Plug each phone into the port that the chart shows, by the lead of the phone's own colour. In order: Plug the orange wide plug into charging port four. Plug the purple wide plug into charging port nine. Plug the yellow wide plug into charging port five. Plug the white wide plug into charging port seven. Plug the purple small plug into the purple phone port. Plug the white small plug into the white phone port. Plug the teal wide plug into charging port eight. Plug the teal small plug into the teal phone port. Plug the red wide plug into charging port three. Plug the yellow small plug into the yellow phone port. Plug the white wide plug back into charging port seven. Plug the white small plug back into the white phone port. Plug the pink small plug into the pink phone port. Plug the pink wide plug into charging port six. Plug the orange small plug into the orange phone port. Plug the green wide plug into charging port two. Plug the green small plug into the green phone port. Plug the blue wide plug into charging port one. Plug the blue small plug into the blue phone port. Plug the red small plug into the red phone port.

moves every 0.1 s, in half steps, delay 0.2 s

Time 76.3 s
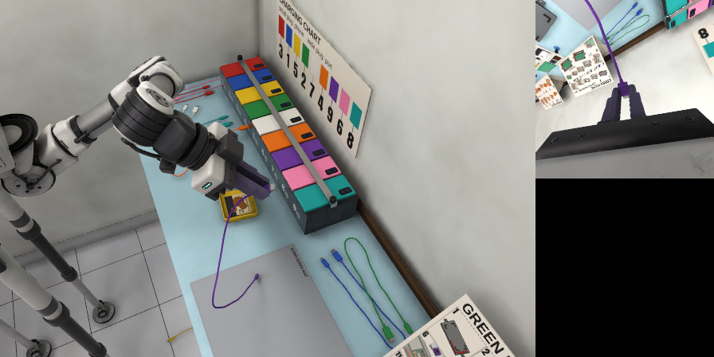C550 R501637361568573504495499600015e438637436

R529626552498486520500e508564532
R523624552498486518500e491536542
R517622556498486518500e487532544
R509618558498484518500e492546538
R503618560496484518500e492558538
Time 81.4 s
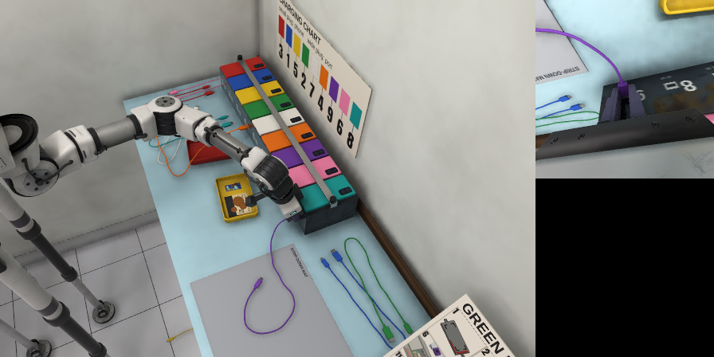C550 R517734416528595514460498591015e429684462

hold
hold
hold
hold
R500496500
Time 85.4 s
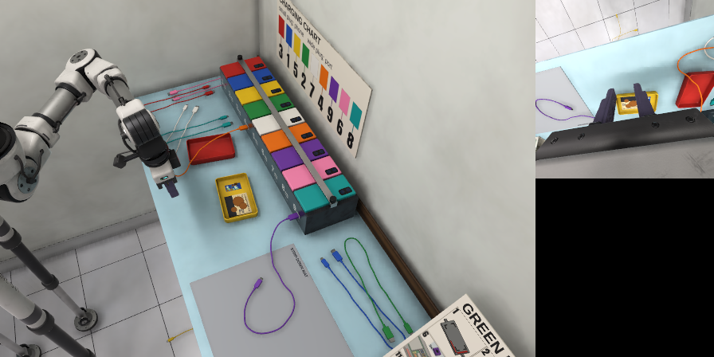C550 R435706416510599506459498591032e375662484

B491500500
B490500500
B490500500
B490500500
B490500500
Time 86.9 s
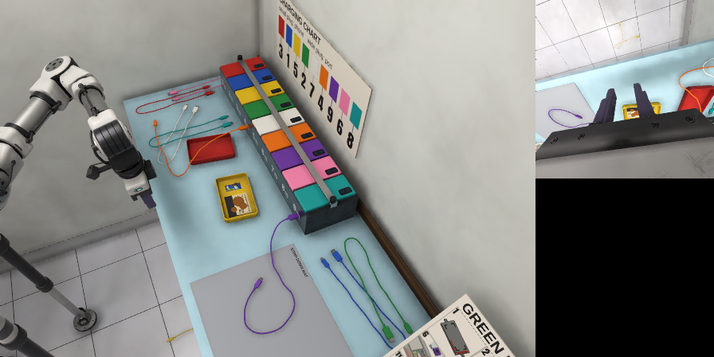C550 R423706408510599506459498591032e363662475

B490500500
B491500500
B492500499
B493500499
B493500500
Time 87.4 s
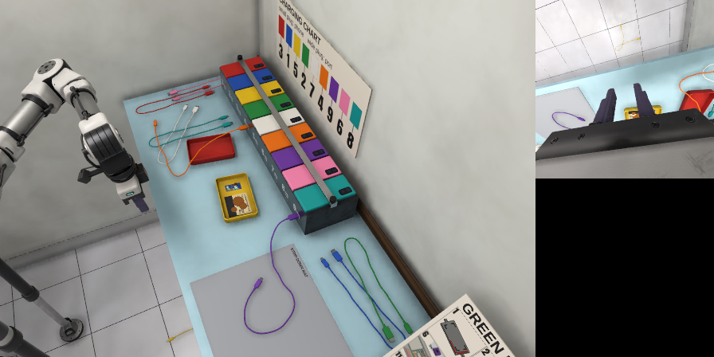C550 R419706405510599506459498591032e359662473

B494500501
B495500500
B496500500
hold
B498500500
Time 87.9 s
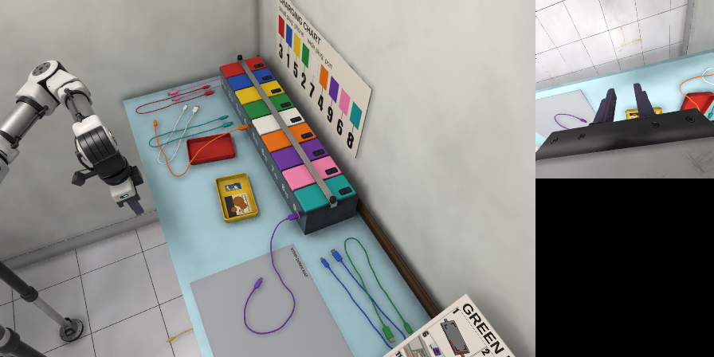C550 R416706403510599506459498591032e356662471

hold
hold
hold
hold
hold
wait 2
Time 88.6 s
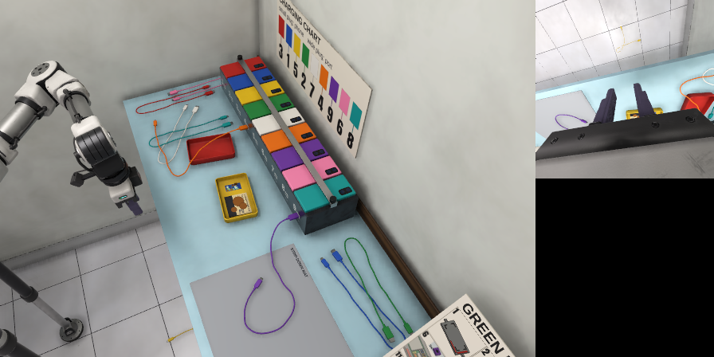C550 R416706403510599506459498591032e356662470

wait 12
R494512484
R488524464
R481540438
R475552422500500502500
R471568418
R473578426
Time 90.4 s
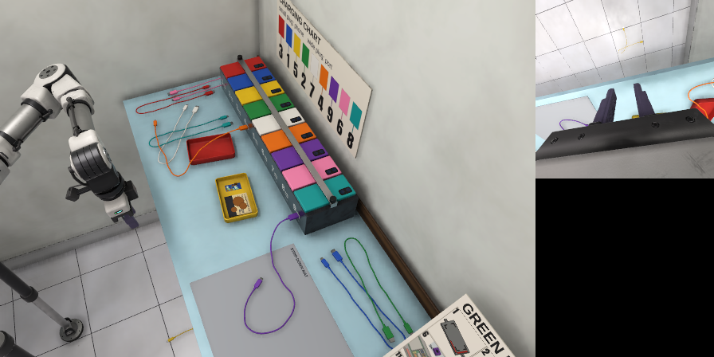C550 R412714392509599507459498591032e364664467

R477592448498500502500e546540479
R480604472
R484612492e502552498
R486614502498500502500e492554502
R488612508e486558502
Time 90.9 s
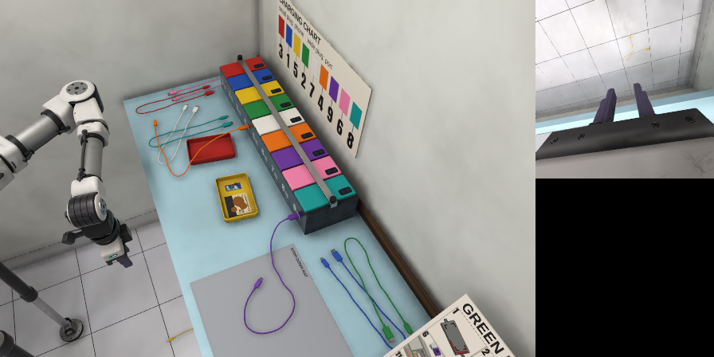C550 R407736380508599506459498591032e375672463

R488612510e484556502
R488614510e486554498
R490614508498500502500e486552498
R490610508
R490602508
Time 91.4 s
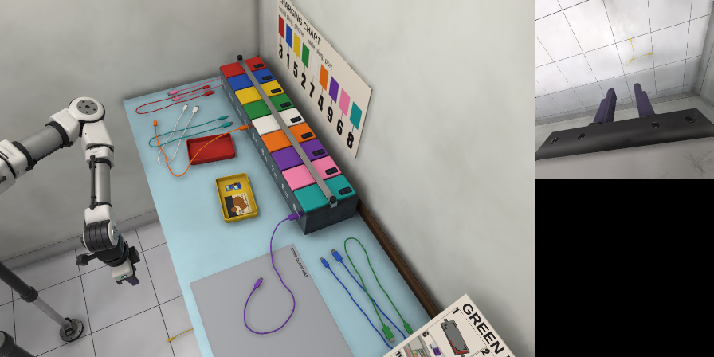C550 R404765382507600506459498591032e372686463

R492580506
R494556504
R498528502
hold
R500500500
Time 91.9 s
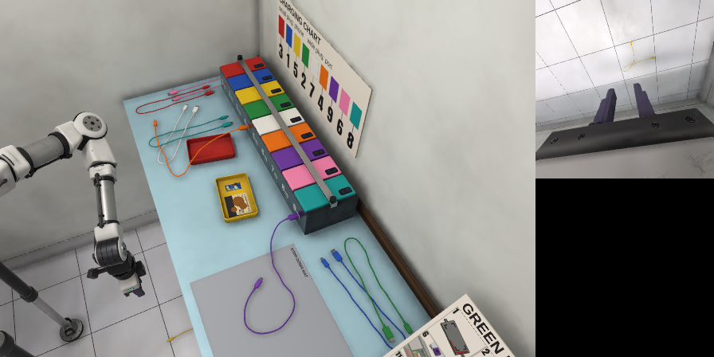C550 R402787384506600505459498591032e369698461

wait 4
R500504500e506500500
R500512500e506506500
R500520500500500502500e502518500
R500526500e498526500
R500534500e498532500
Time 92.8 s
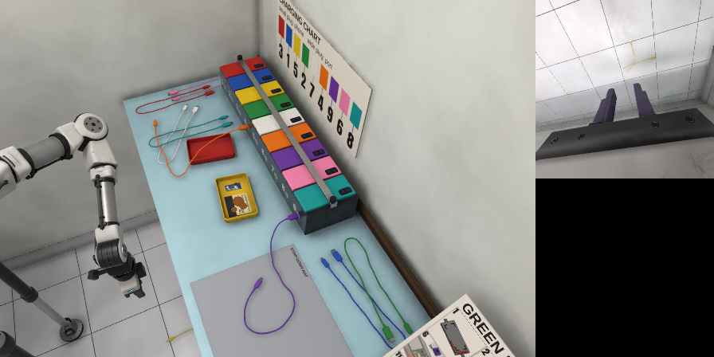C550 R402788384506600505459498591032e369700461

R500540502e500536500
R500546500e500542500
R500546500e500544500
R500544500e500542500
R500542500e500542500
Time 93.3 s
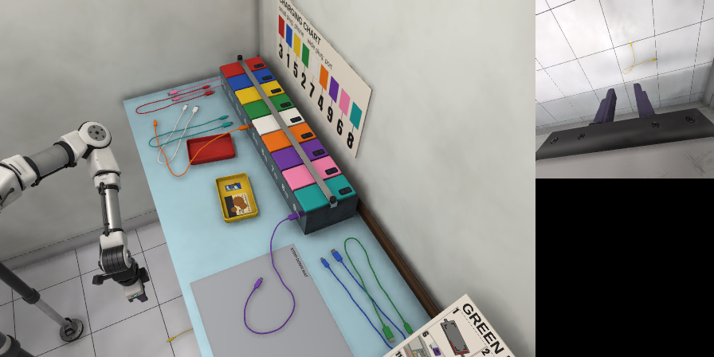C550 R402797384506600505459498591032e369708461

R500540500e500542500
R500542500e500544500
R500544500e500544500
R500544500e500544500
R500544500e500544500
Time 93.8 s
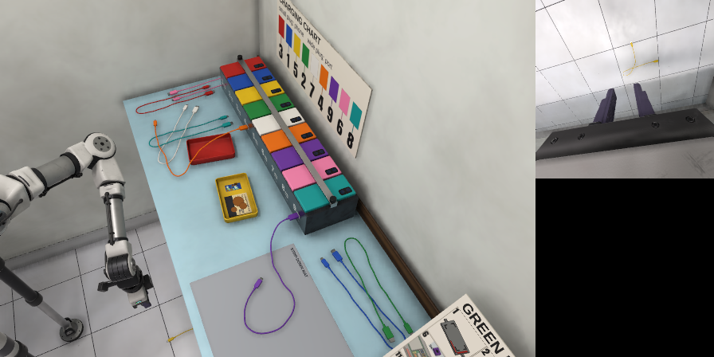C550 R402809384506600505459498591032e369719461

R500546500e500544500
R500542500e500542500
R500540500e500542500
R500542500e500544500
R500544500e500544500
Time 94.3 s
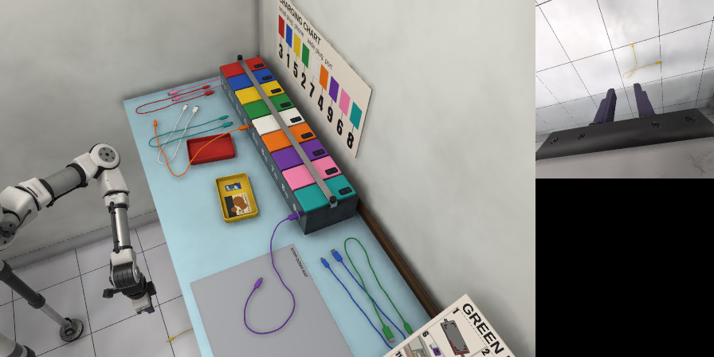C550 R402820384506600505459498591032e369731461

R500542500e500542500
R500540500e500542500
R500544500e500544500
R500546500e500544500
R500544500e500542500
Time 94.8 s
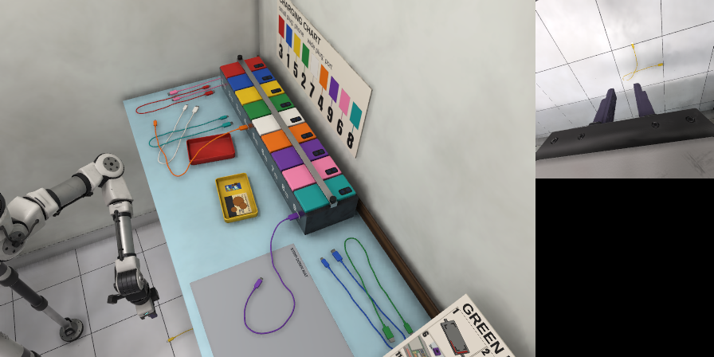C550 R402832384506600505459498591032e369744461

R500542500e500542500
R500542500e500542500
R500540500e500542500
R500540500e500542500
R500544500e500544500
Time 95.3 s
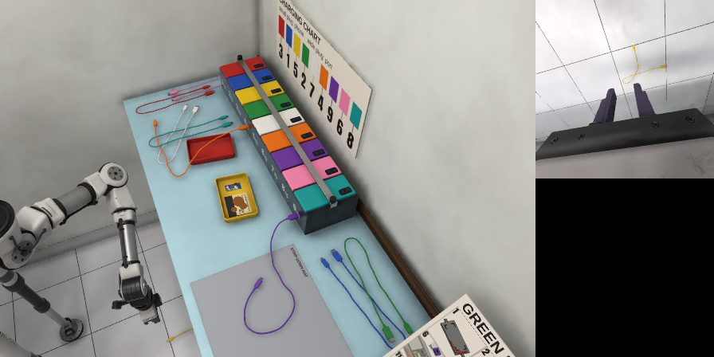C550 R402842384506600505459498591032e369753461

R500544500e500544500
R500544500e500544500
R500542500e500542500
R500544500e500542500
R500542500e500542500
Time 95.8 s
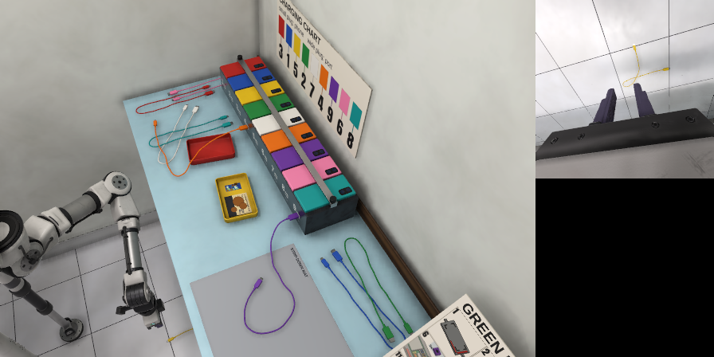C550 R402854384506600505459498591032e369766461

R500542500e500542500
R500540500e500542500
R500544500e500544500
R500546500e500546500
R500544500e500544500
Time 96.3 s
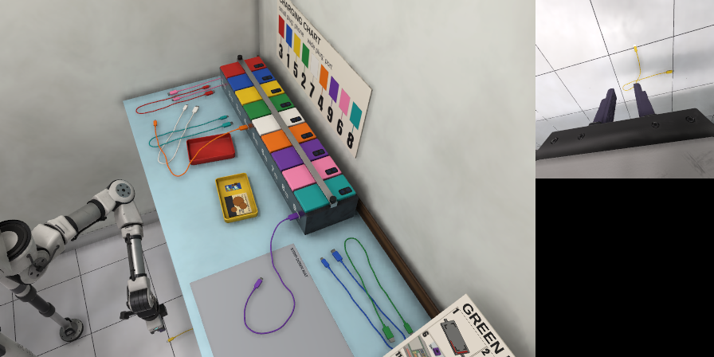C550 R402865384506600505459498591032e369777461

R500542500e500542500
R500540500e500542500
R500542500e500544500
R500542500e500544500
R500540500e500542502
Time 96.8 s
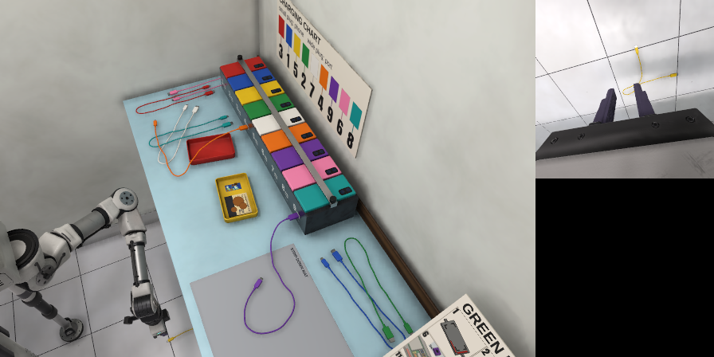C550 R402876384506600505459498591032e369786461

R500536500e500540502
R500528500e500532502
R500520500e500522500
R500514500e500514500
Re500506500
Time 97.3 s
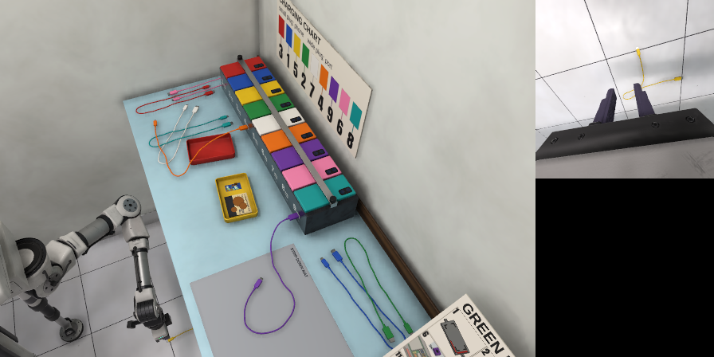C550 R402885384506600505459498591032e369797461

hold
hold
hold
hold
R504512516500488498496
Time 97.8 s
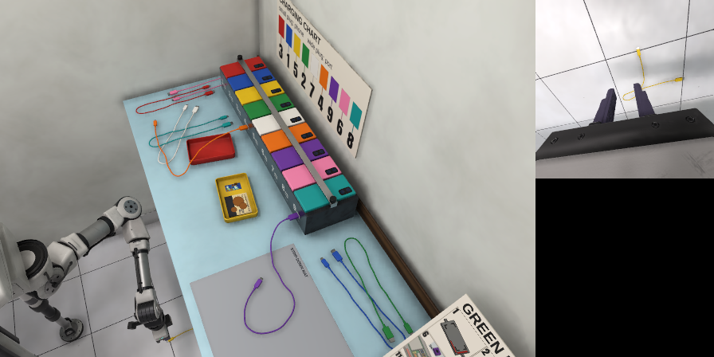C550 R402887384506600505459498591032e369798461

R508526534502476496500
R511542558504460494500
R513552574504448494506e442526515
R517560586506440492500e438530511
R517562590508440492500e440536505
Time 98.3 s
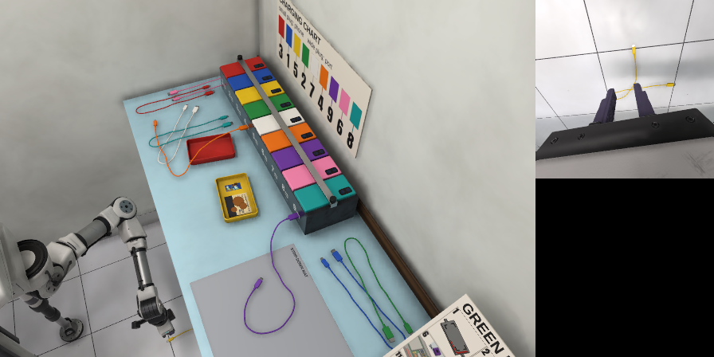C550 R403893393507599508441498581032e363801463

R517564592508438494500e446538499
R517564590508438496500
R517564590510438496500
R517564592510438496500
R517564592510436498500e482542480
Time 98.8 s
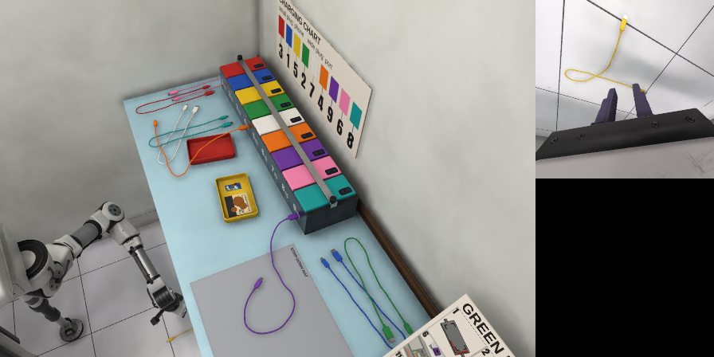C550 R407909416505598519408498538028e349810464

R515562590510438500500e494540476
R515560586512440500500e502540474
R513556582510444500500e508540472
R511544564508456500500
R509530544506470500500
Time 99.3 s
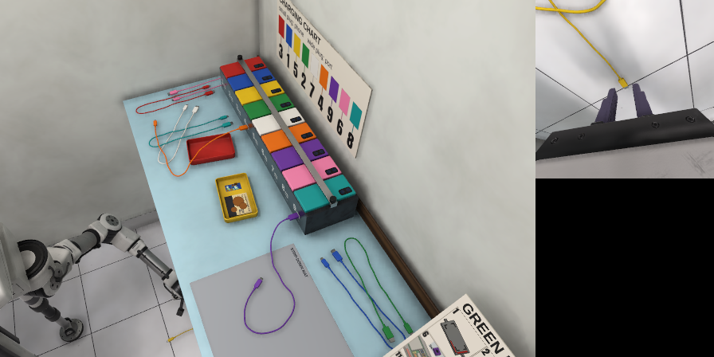C550 R410925439493596528401498483028e345821458

R506516520502486500500
hold
R500500500500500500500
hold
hold
hold
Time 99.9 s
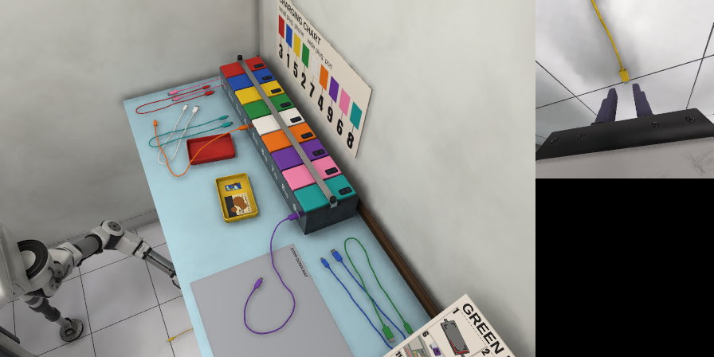C550 R412930447487595529406498465028e347826454

R498516502502500500500
R496534504502498498500
R496548504
R494548504502498498500e510518482
R496542502502498500500
R498530502
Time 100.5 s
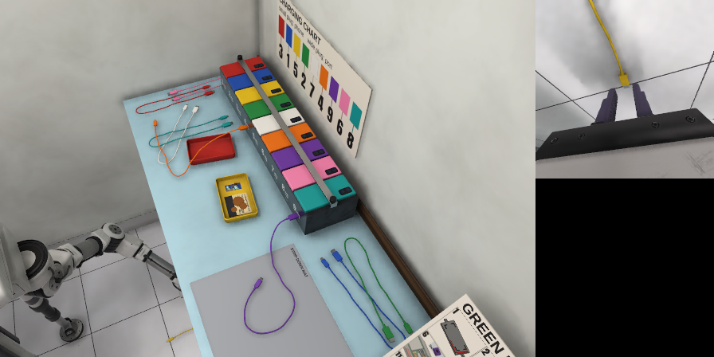C550 R411936448488595530407499464028e347829451

R500516500
hold
hold
R500500500500500500472
hold
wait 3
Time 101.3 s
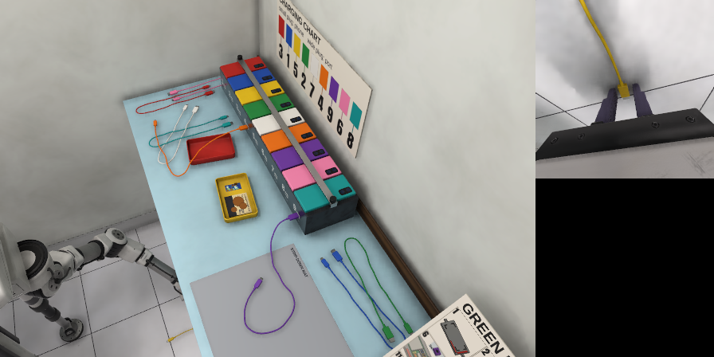C550 R411943448488594530407500463028e349832448

hold
hold
hold
R500480498
R500460496500504498500
R496442482498516498500
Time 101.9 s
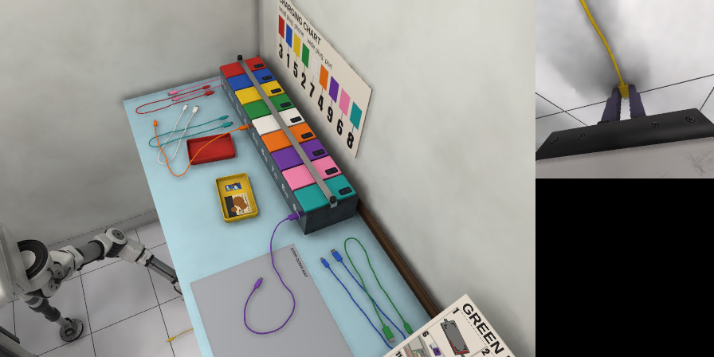C550 R411942448488594530407500463015e349832449

R490436462496530498500e478462538
R483430442496544500500e481452542
R477428428494554500500e485448540
R477428420494560500500e492448536
R477428420492562500500e500446532
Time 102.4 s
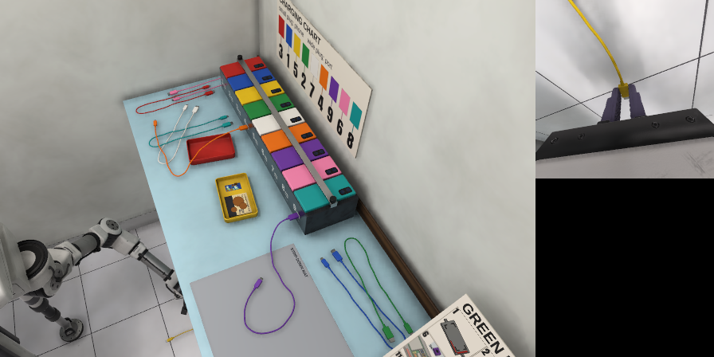C550 R408927439496595530401500487015e343821458

R475430418492562502500e508446528
R475428420494562502500e518444524
R477428420494562502500e526446520
R477428420494562504500e534446516
R475430418494562506500e542448513
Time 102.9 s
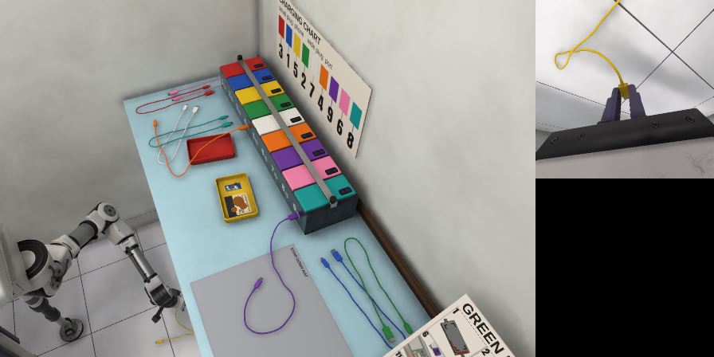C550 R403910420509597523407500536015e344810464

R475430420494562504500e546448507
R477432424496560504500e552450503
R479436430496554504500e554454497
R485450444498542504500e546468495
R488466462498530504500e532478494
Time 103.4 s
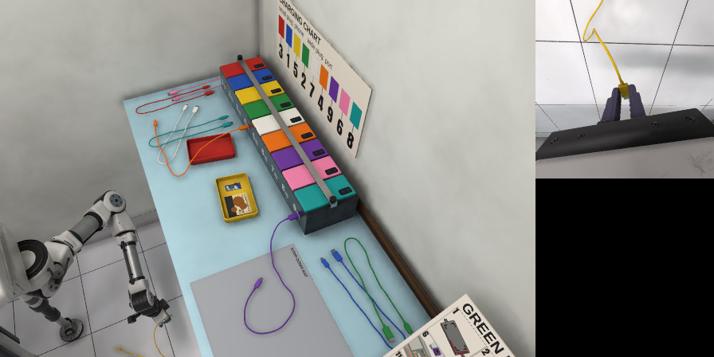C550 R397892400515598512439500579015e354796467

R494482480498516502500
hold
hold
hold
hold
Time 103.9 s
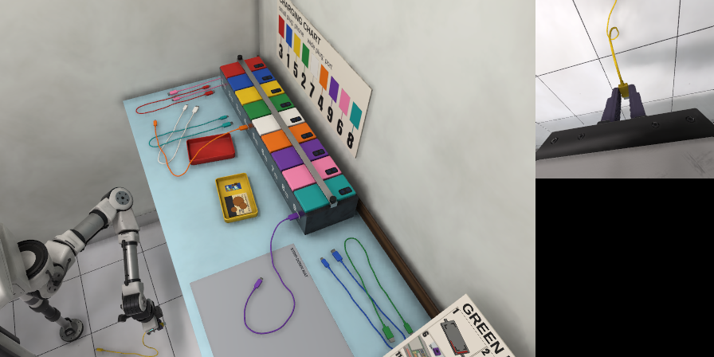C550 R395884391515599506460500591015e361791466

hold
R500498500
R500492500e502490498
R500484500e502482498
R500476500e502474498
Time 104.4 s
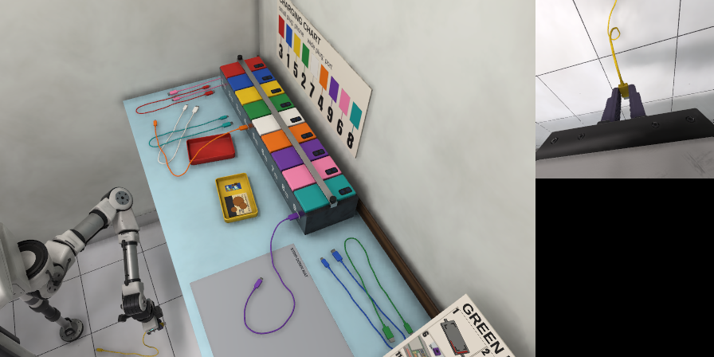C550 R395884391515599506459500591015e361791466

R500470500e500470500
R500462500e500464500
R500458500e500460500
R500452500e500456500
R500452500e500454500
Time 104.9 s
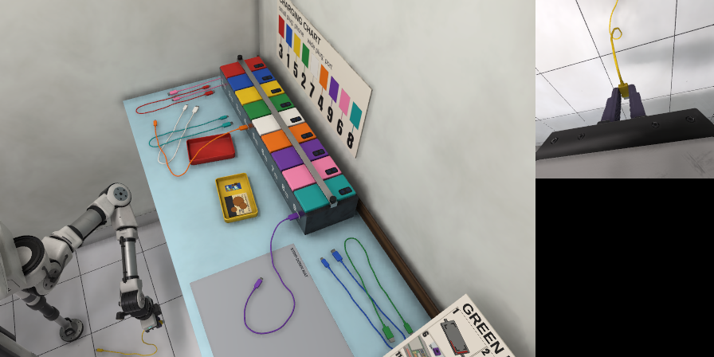C550 R395877391515599506459500591015e362784466

R500452500e500454500
R500456500e500456500
R500456502e498456500
R500456502e500456500
R500462500e500464498
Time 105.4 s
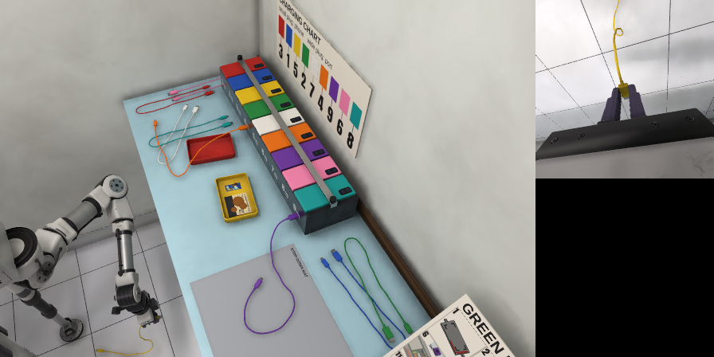C550 R395864391515599506459500591015e361770467

R500464498e502464498
R500458500e500460498
R500456500e500458500
R500460500e500460500
R500462500e502460500
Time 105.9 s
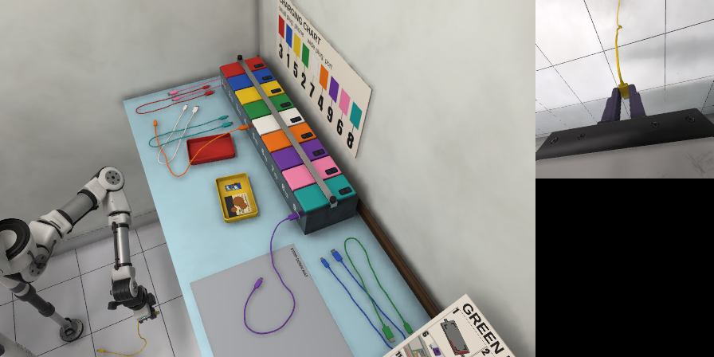C550 R395853391515599506459500591015e361760467

R500464500e502462498
R500462500e500462498
R500456500e500458500
R500462500e500464500
R500468500e500468500
